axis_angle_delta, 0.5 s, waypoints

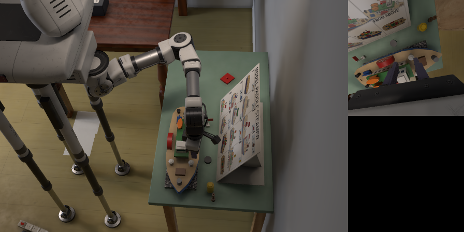R 638 -203 159, -1 1 -100, -13 -99 -1, 40. Base. Camera 736 -1012 1528, -12 57 -81, 99 10 -7

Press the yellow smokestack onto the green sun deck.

position: 6.2 -8.8 -8.4; rotation: -0.05 0.00 -1.00 12.1
base: 0.0 0.0 0.0
